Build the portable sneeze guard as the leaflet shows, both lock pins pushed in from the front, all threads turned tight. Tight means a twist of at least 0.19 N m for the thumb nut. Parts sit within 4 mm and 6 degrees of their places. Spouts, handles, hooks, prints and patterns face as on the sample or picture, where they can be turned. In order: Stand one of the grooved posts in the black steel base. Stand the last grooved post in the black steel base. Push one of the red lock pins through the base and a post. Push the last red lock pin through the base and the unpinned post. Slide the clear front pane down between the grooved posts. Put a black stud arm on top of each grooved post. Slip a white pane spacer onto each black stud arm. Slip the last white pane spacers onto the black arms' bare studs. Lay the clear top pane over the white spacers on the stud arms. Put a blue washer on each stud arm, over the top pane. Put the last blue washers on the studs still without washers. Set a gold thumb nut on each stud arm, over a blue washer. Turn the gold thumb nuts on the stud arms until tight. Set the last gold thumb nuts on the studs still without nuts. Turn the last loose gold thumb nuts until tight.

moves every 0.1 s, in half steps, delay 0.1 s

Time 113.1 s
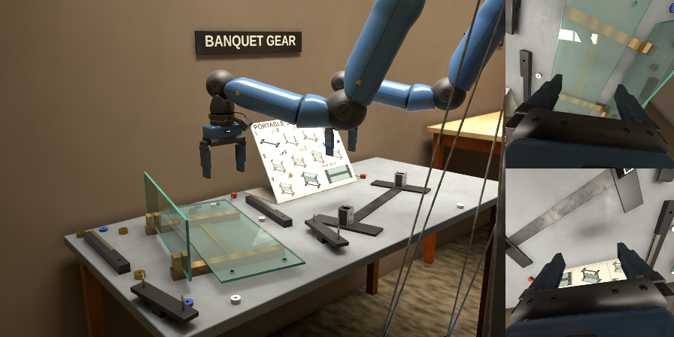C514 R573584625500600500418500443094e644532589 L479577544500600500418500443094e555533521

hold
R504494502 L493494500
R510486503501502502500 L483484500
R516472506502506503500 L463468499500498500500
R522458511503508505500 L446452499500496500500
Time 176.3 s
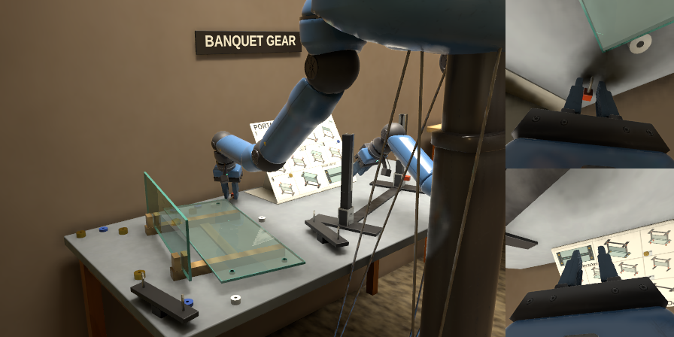C514 R589607646463571560415499448030e639598543 L478628648508594533403500524026e511568558

hold
hold
hold
hold
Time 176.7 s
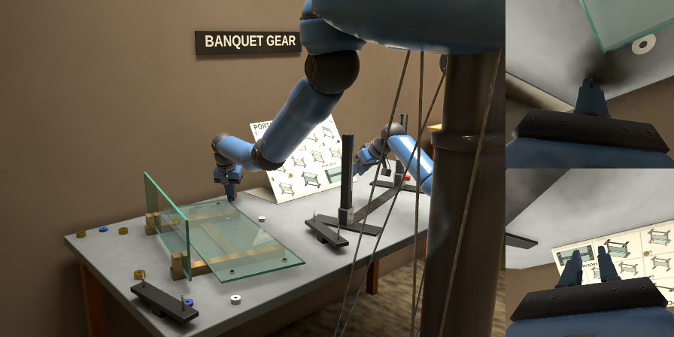C514 R589607646463571560415499448030e639598543 L478629648508594533403500524004e510567558

hold
R492500496498496501510 L500486500
R479500494496490501500 L502470499
R465498490491484502500 L502456496503504503500
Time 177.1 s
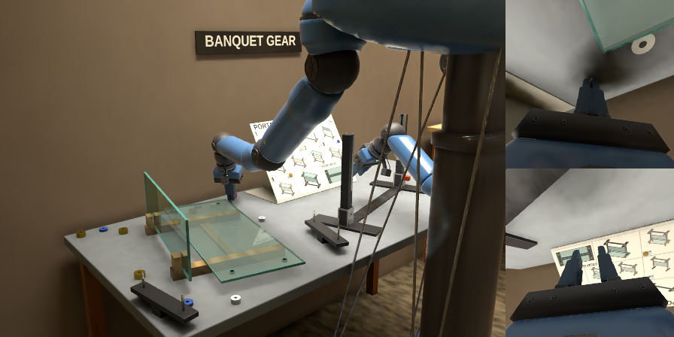C514 R589607645462571559415499447030e639598543 L478628648508594533403500524003e511567558

R456498485487480503500 L503450495504510505500
R452500483487478503500 L507462489506518508500
R450500484487476503500 L511478483510524512500
R450498484485476504500 L513486478512528514500
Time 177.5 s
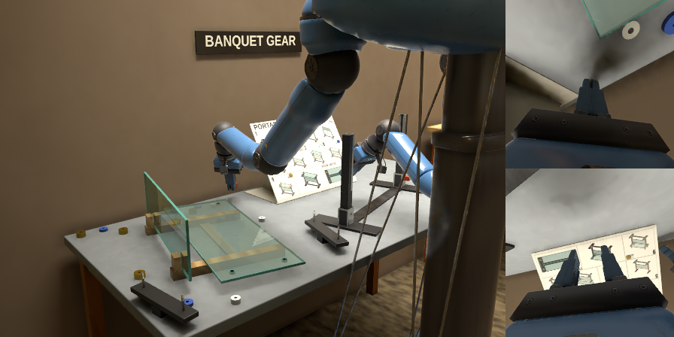C514 R580607643453575547424492436040e636598549 L479619647507593535405495531003e512571555

R450498482485476504500 L513486478510530515500
R450498482488476505500 L513488478511530517500
R452498483488476505500 L514488480511528517500
R453496482485476504500 L514486480510528515500
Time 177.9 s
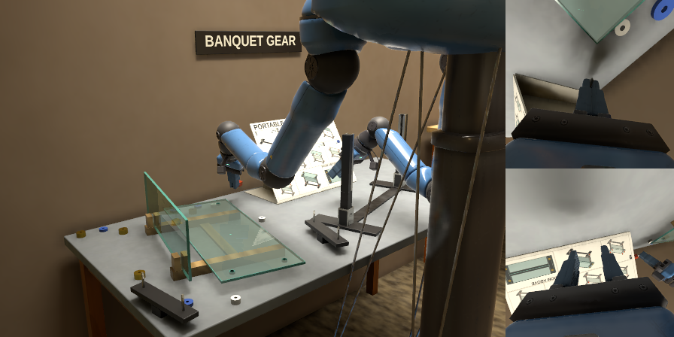C514 R570607639445577532435484426040e633598557 L482616643505591541414483548003e516578548

R453496482485476504500 L515486477510530515500
R455498483487476503500 L515488477511528517500
R455496483487476503500 L515486477513528515500
R455496481487478503500 L516486479510530515500
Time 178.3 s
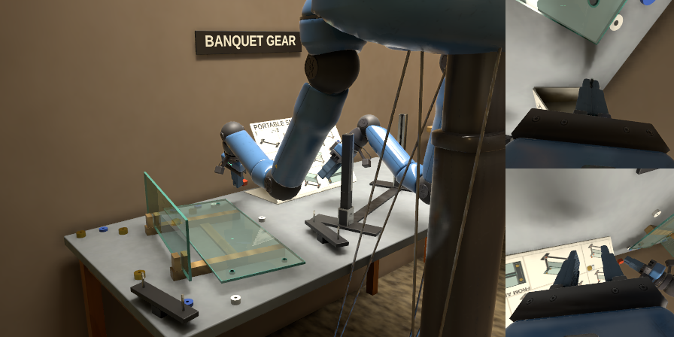C514 R558607635438578511452473416040e628597566 L485613637503587549431467565003e519584541

R455496481487478503500 L515486477510528515500
R456494482487476503500 L518486477511528517500
R456494482485476504500 L518486477511528517500
R456494482485476504500 L518486477511528517500
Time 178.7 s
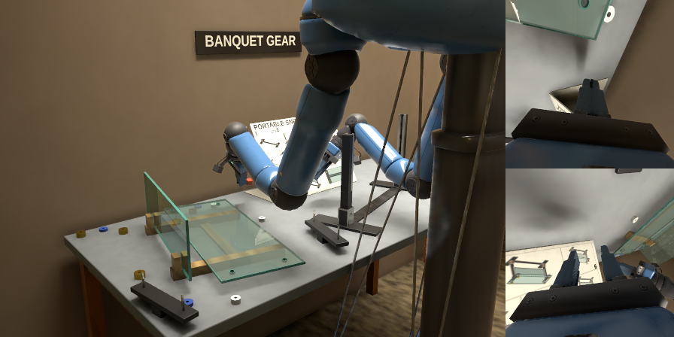C514 R548606631436576492468464412040e623595573 L489610632504583555452453574003e522588534

R458494481488476505500 L516484476511528517500
R458494481488478505500 L516484476511528517500
R458494481487478503500 L518486475511528517500
R458492481487476503500 L518486475511528517500
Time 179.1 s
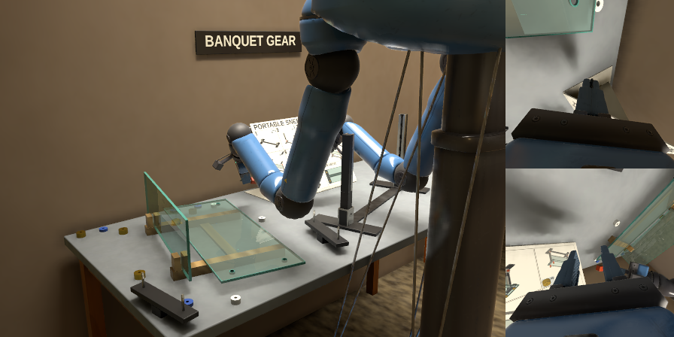C514 R540605627436573475484455412040e616591581 L492607628506580560472443577003e525592527

R458492481487476503500 L519484476511528517500
R459492479487478503500 L519484476511528517500
R459492479485478504500 L519486476511528517500
R460492481485478504500 L518486475511528517500
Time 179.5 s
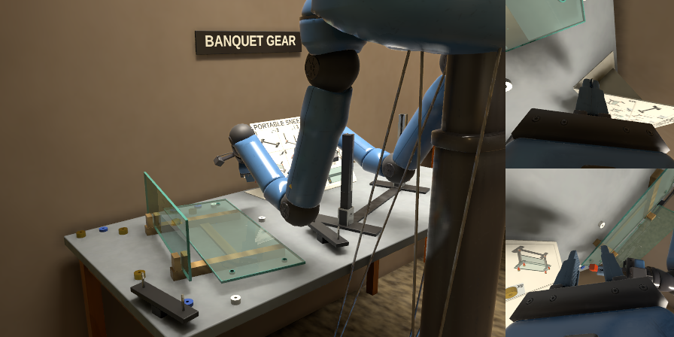C514 R529603622442567454502445417040e609586588 L497603621510574566500434575003e528594521

R462492480488478505500 L516486476510526515500
R472494485491482502500 L514488483507520512500
R481496490493488501500 L511492488505514509500
R491496495
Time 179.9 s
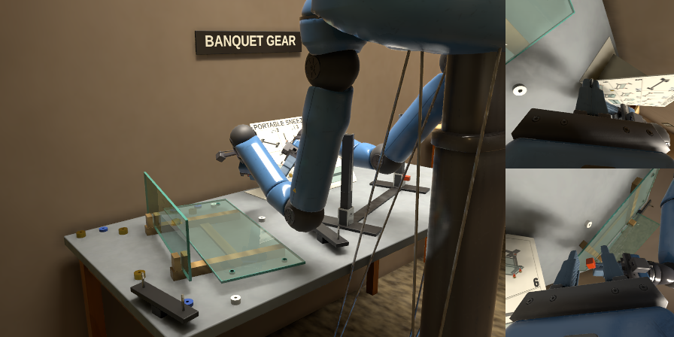C514 R521602618449560439517437424040e601580593 L500600616514571569522430568003e530596516

hold
L500500500500500500500
hold
hold
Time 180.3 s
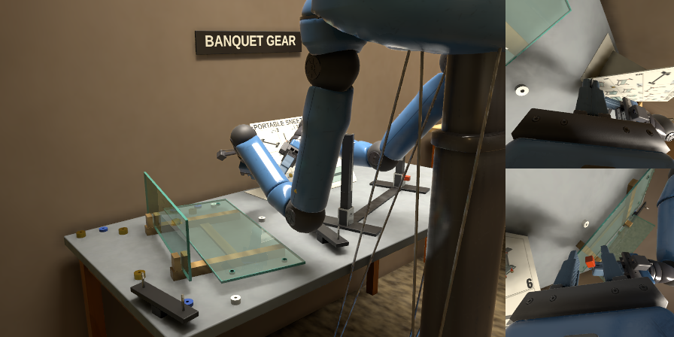C514 R520601618450559437519436425040e600579594 L501600616515570570525429566003e531596515

hold
R501500502
R503500500
hold
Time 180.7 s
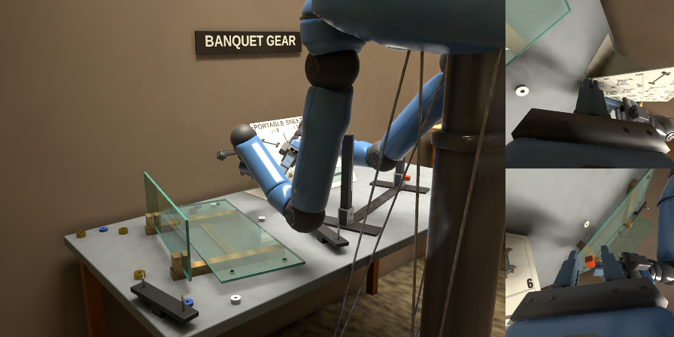C514 R520601618450559437519436425040e600579594 L501600616515570570525429566003e531596515

hold
hold
R498502504502496506500
R496506508505492509500
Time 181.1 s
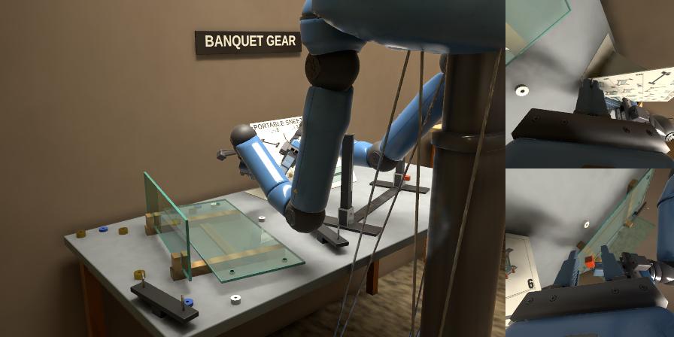C514 R520601618450559437519436425040e600579594 L501600616515570570525429566003e531596515

R498508510506490510500
R495508507503490510500
R489506499502494506500
R481502493
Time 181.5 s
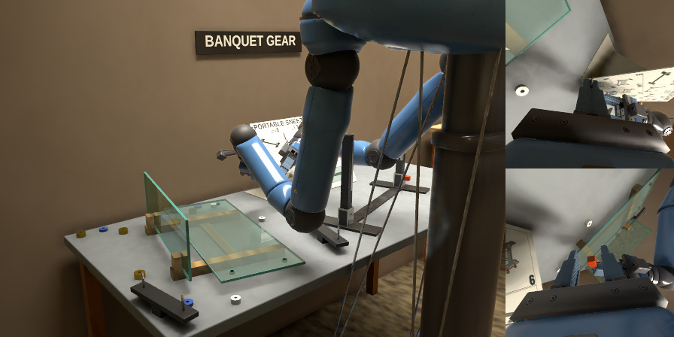C514 R519603620450557435529441425040e599578596 L501600616515570570525429566003e531596515

R473502486
R469504485
R472504485
R478502490500500500460
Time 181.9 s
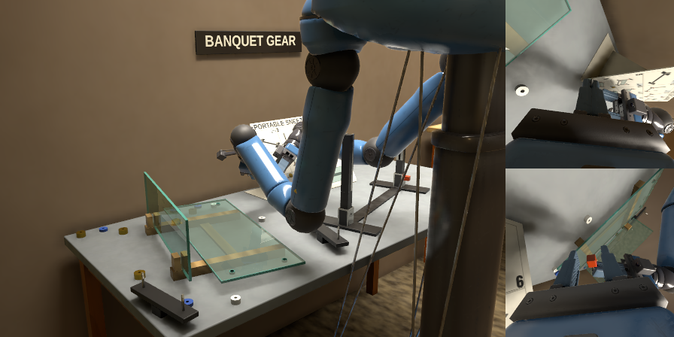C514 R514604618450557435530441425040e596576596 L501600616515570570525429566003e531596515

R486500493
hold
R499500498
hold
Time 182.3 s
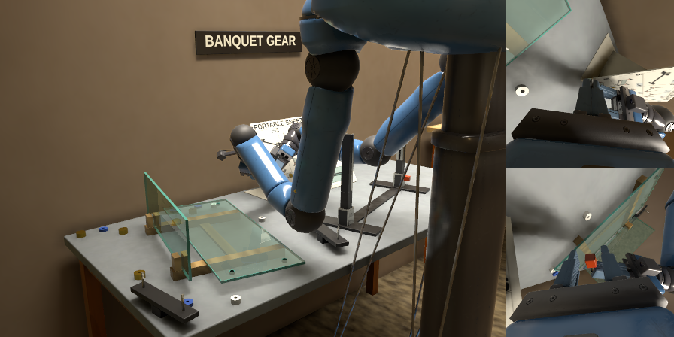C514 R510604616450557435530441425040e594575595 L501600616515570570525429566004e531596515

hold
hold
hold
hold
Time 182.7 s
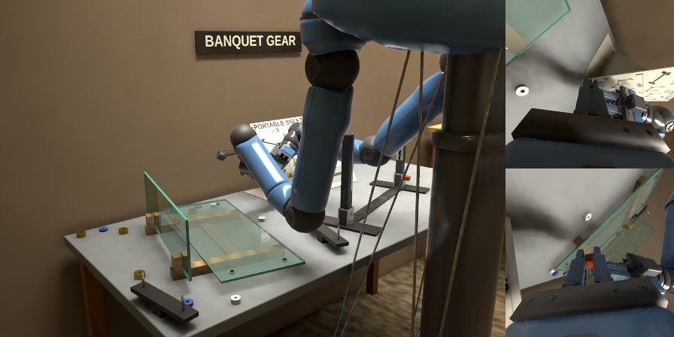C514 R510604616450557435530441425016e594575595 L501600616515570570525429566004e531596515

L500500500500500500522
hold
hold
hold
hold
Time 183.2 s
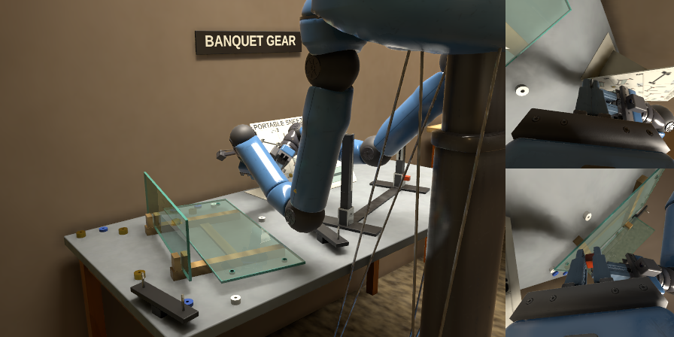C514 R510605616450557435530441425016e594575595 L501600616516570569525429566008e530596516

hold
hold
hold
L500494494
L498488488
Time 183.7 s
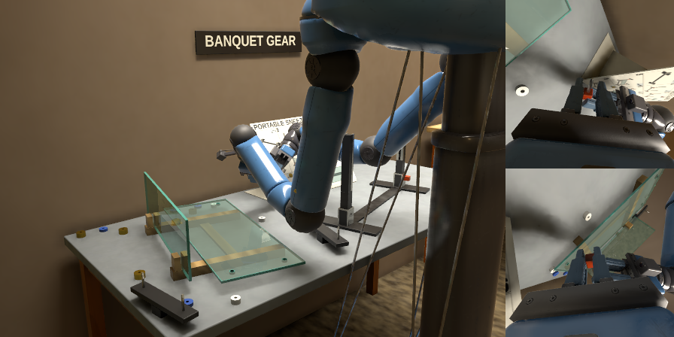C514 R510604616450557435530441425016e594575595 L501600616515570569525429566026e531596516

L495480478
L493470470
L495470470
L496476477
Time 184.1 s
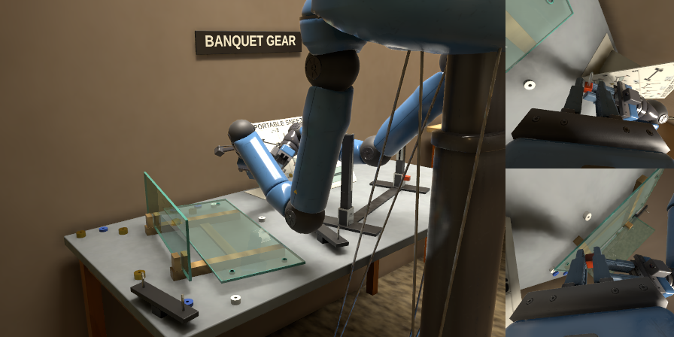C514 R510604616450557435530441425016e594575595 L500595611515570570525429566026e530596514

L498484486
L498492494
hold
L500500500
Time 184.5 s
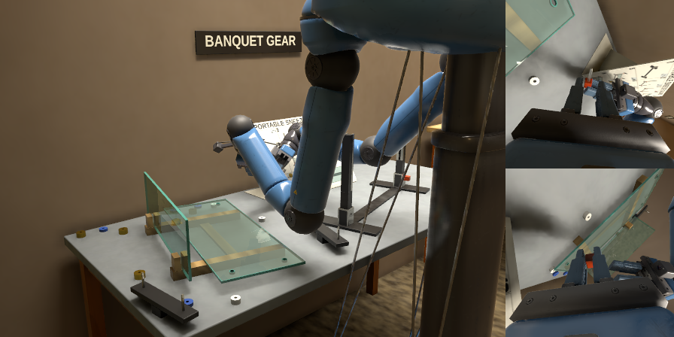C514 R510604616450557435530441425016e594575595 L499592608515570570525429566026e530596514

hold
R509500505500502500500 L504498502498500501500
R523502515500508497500 L507496505498500504500
R546506529501514492500 L513492510495500509500
R569510544500520487500 L520486514490500513500
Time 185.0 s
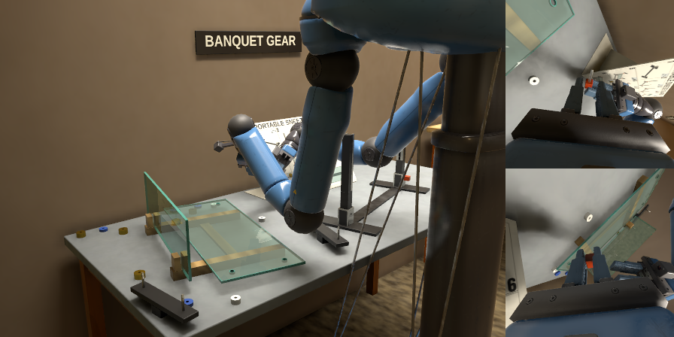C514 R512605617449558437527441424016e596577595 L500592608514571569526430567026e530596515

R585512554498526486500 L525484518489498517500
R590514555499528483500 L527484519487498519500
R590514555499528483500 L527482517487500519500
R590512555500528482500 L524482516489500517500
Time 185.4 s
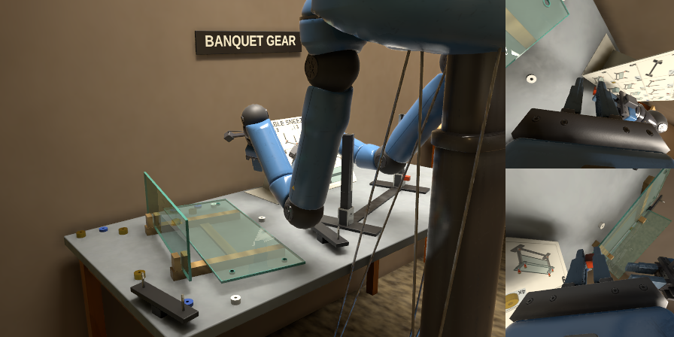C514 R530607628444564447506439421016e607582594 L505589612504578563534440572026e530594521

R592512553500530482500 L525482518489498517500
R592512553501530483500 L527482517487498516500
R592512553501530483500 L527482517487500516500
R593510552500530484500 L527484517487500519500
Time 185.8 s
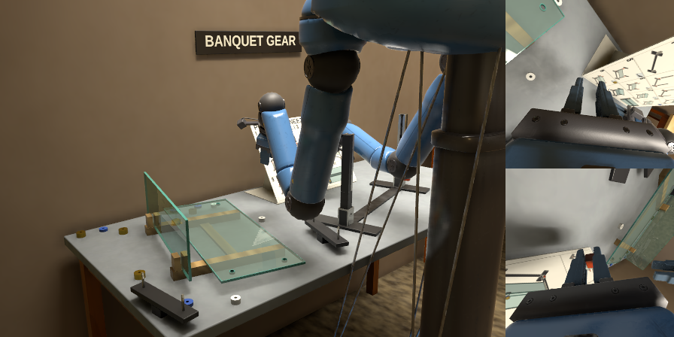C514 R550610640442571460480440423016e616586593 L510585616493583555540452578026e532592529

R579508544501524486500 L523486515490498516500
R555506532501518489500 L516488510493498511500
R533504517499510493500 L510492505495500507500
R512502505500504497500
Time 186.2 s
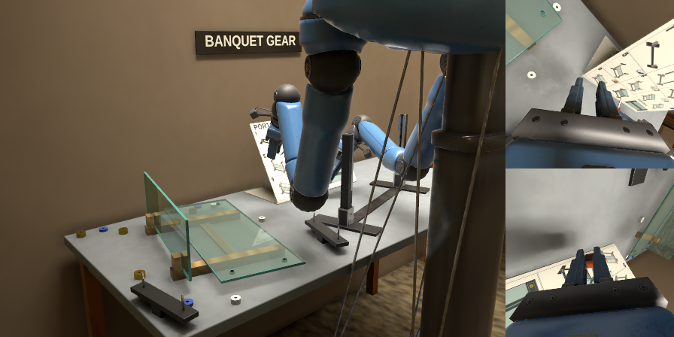C514 R567612650443577471460443428016e623587593 L515582619483586549545463581026e535589536

hold
hold
hold
B497499501
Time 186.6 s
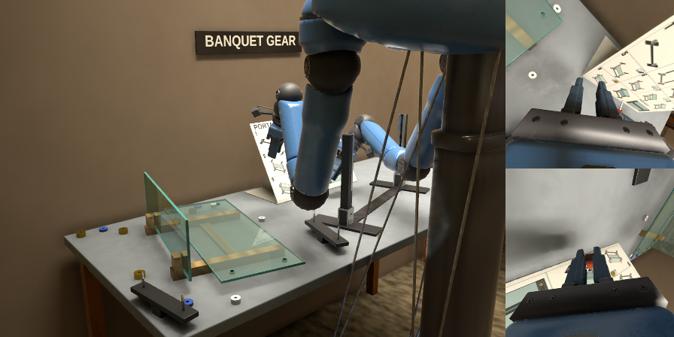C514 R569613651444578472457444429016e623587593 L516581619482586548545464582026e536589537

B488498503
B476496506
B464494509
B453493511
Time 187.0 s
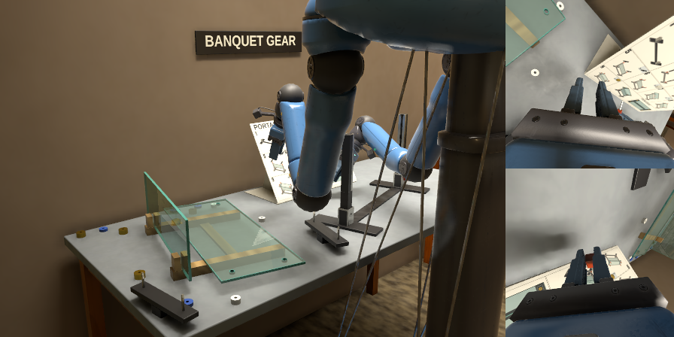C514 R570613647444578471458444429016e626587589 L517582616482586547544464582026e538589533

B446492513
B441491514
B439490515
B439490516
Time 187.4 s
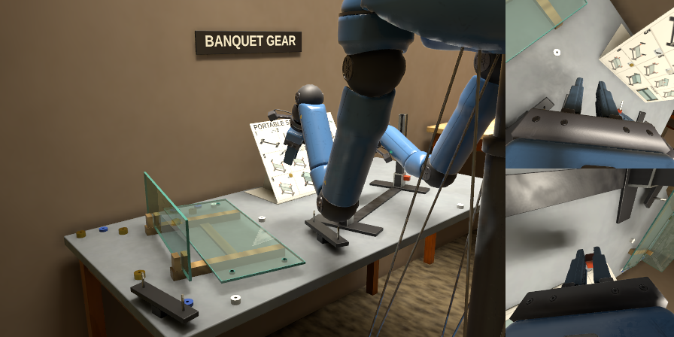C514 R580612627445578469461444427016e637587572 L529581593480586547541464584026e552589512

B443491515
B448492513
R498500501 B455493511
B464495509
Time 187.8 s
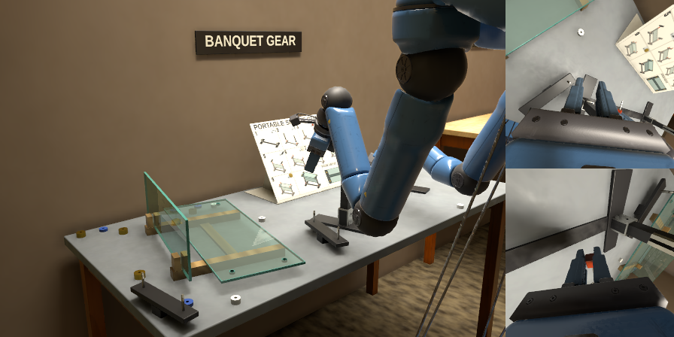C514 R591612606447578467464444425016e651587554 L542581569478586546538464585026e569589490

B476497507
B488498503
hold
hold
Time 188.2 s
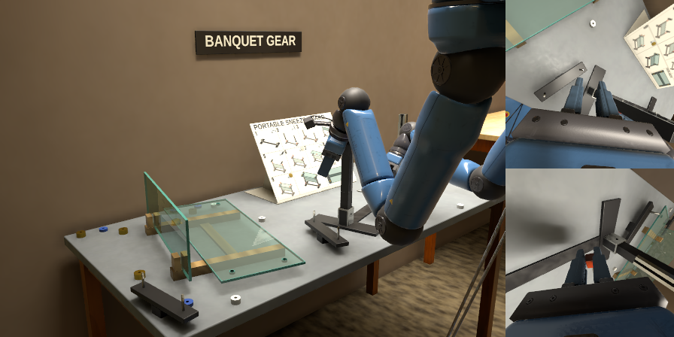C514 R597612596447578466466444424016e657587545 L548581559477586546536464586026e577589480

hold
hold
hold
B500500500
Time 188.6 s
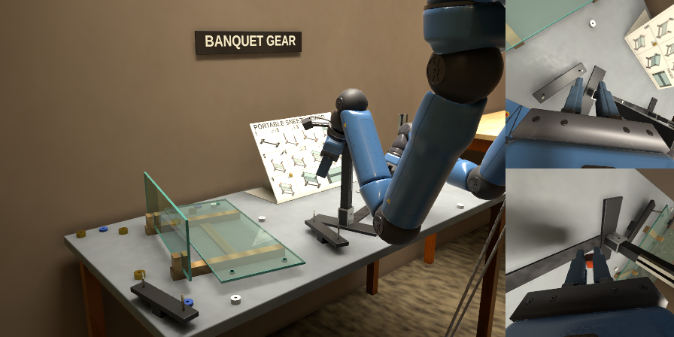C514 R596613597448578466466444425016e657587546 L547582560477586545536464586026e576589480

R500492500e500492500 L500490500e500492500
R498478501e500478500 L498478501e500478500
R500464500e500464500 L498464501e500464500
R502452499e498458501 L502452499e499456503
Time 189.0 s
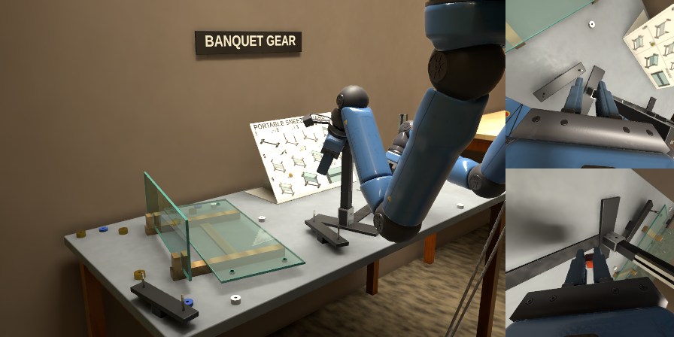C514 R596610597447578466466444425016e657585546 L547579560477586545536464586026e576587480

R502446499e499456503 L502446499e497454507
R500452500e498458501 L502452499e499458503
R500458500e500460500 L500458500e500460500
R500460500e500460500 L500462500e500460500
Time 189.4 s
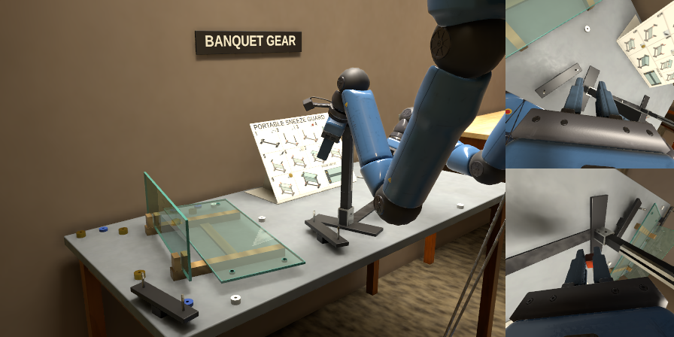C514 R596599597447578466466444425016e657576546 L548568560477586546536464586026e576577481

R500462500e500460500 L500462500e500460500
R500460500e500460500 L500460500e500460500
R500458500e500460500 L499458498e500460500
R500458500e500460500 L499460498e500460500
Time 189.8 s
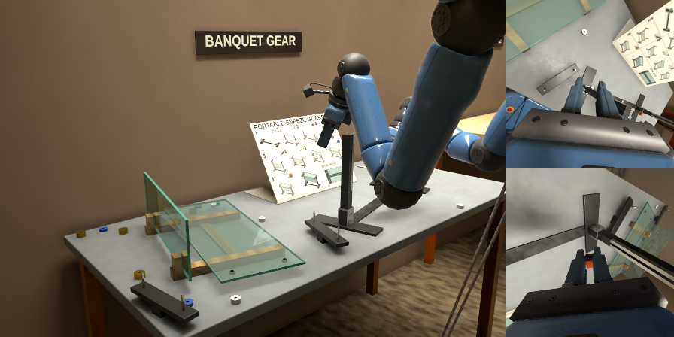C514 R596590597447578466466444425016e657567546 L548559560477586545536464586026e576568482

R500464500e502460499 L500464500e502462496
R500474500e502462496 L500474500e503466491
Le502482492
hold
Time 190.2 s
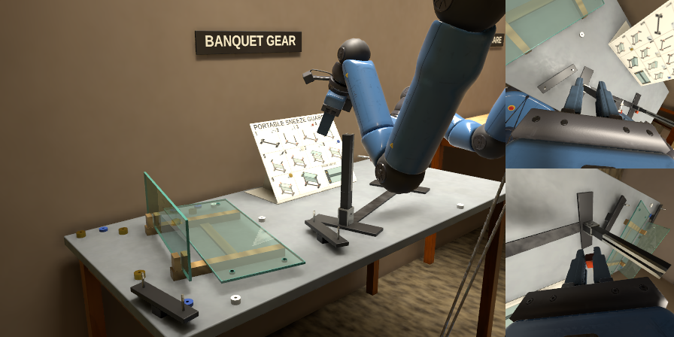C514 R596583597447578466466444425016e657558546 L547552560477586545536464586026e576559481

hold
hold
hold
R498510487505502497500 L507498507498500504481
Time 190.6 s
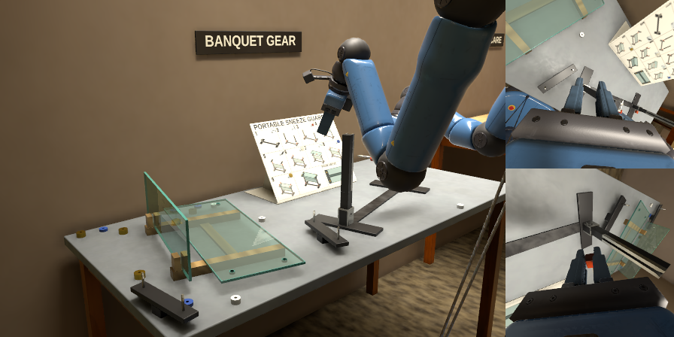C514 R596583597447578466466444425016e657557546 L547552560477586545536464586026e576559480

R497526473509504492500 L516498516496498508500
R493546457514506486500 L525496527493498514500
R491562443521508481500 L530496535489496519500
R491570436526510481500 L534498540487496523500
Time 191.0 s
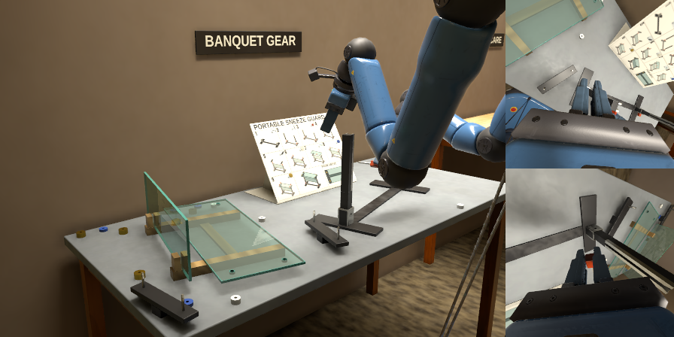C514 R595589592452583472460451422016e658561539 L550552563471586542537469588004e579558483

R492570433526510481500 L535496542487496523500
R492568433524510479500 L535496539488496522500
R491570436524508479500 L535496539488496522500
R481570446527508482500 L533500538488496522500
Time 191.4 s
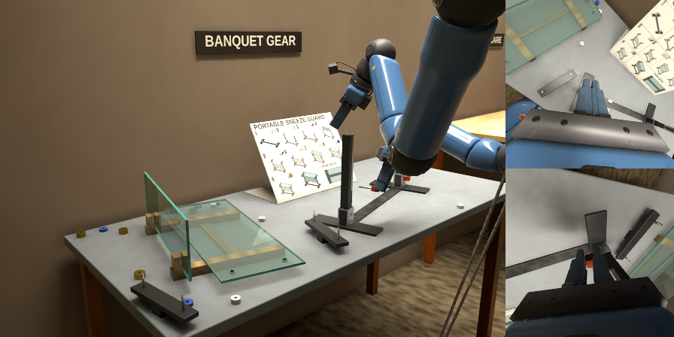C514 R593604577465593493448474418016e663567520 L558551572455583532538485591003e586553492

R472566454526508485500 L530502535490498521500
R472552468521506488500 L524502525492498517500
R479534483514504493500 L516502516495498511500
R488516493
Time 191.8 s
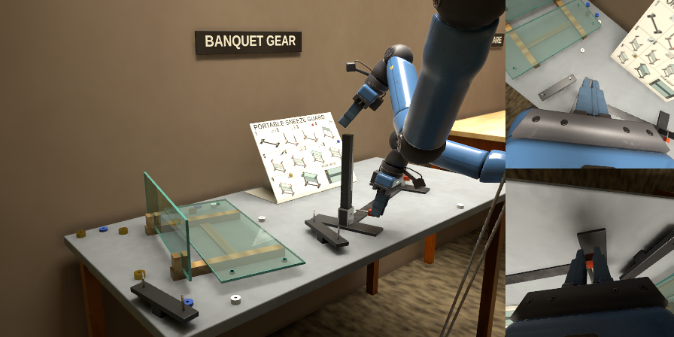C514 R589618568476596511442495419016e666568512 L564551579443578525537497593003e593549498

L501500502
hold
R500498500
hold
hold
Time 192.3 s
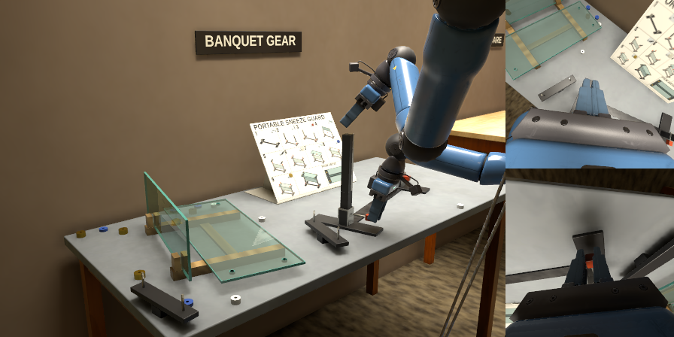C514 R587621567478596515441499419016e665568512 L565552581440577524537500593003e593548499

R499498498
L497500499
hold
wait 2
R498500501 L500504500
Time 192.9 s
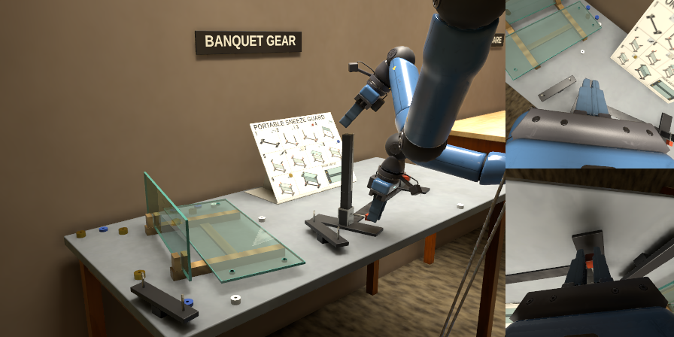C514 R587621566478596515441499419016e665568512 L565552581440577524537500593003e593548499

R498500501503502501500 L502512499
L502520499
R499500498501500502500 L500524500
R498500501 L500524500499502503500
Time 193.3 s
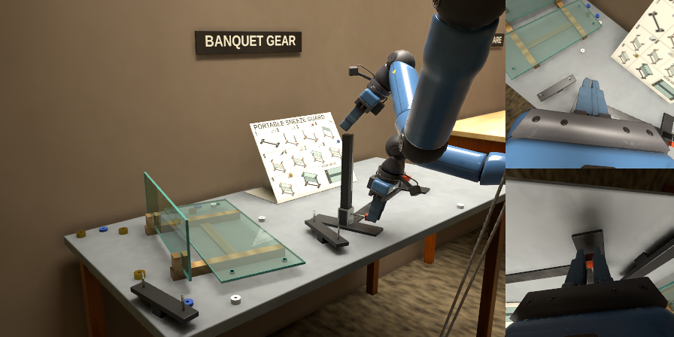C514 R586621566478596516440500420016e665568512 L565555581440577524537500593003e593549498

R498500501 L500522500
R498500501501500502500 L502526499
R497502502 L500530500
R494504506 L500532500
